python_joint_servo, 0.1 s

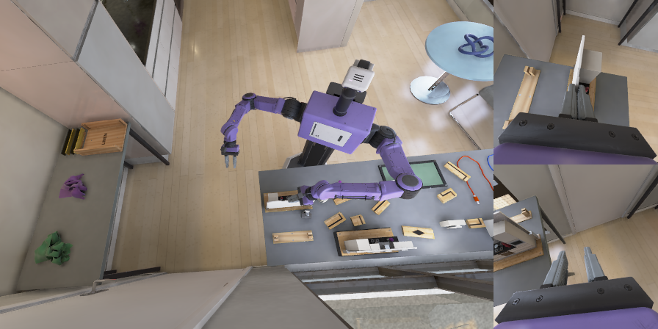R joints 151 110 48 116 63 85 -32, 488 -443 258, 63 23 -74, 34 -94 -1, 33. L joints 108 30 72 104 80 44 6, 528 -56 219, 33 -57 -75, -87 -49 0, 6. Torso joints 797. Base. Camera 814 -71 1347, -31 -24 -92, -43 90 -9
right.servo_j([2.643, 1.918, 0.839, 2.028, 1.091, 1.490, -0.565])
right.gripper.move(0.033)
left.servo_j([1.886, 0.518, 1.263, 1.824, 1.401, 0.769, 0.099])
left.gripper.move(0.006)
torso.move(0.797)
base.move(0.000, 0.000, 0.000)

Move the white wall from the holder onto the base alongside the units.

right.servo_j([2.644, 1.915, 0.836, 2.026, 1.093, 1.488, -0.564])
left.servo_j([1.870, 0.512, 1.251, 1.820, 1.386, 0.754, 0.110])
left.gripper.move(0.001)
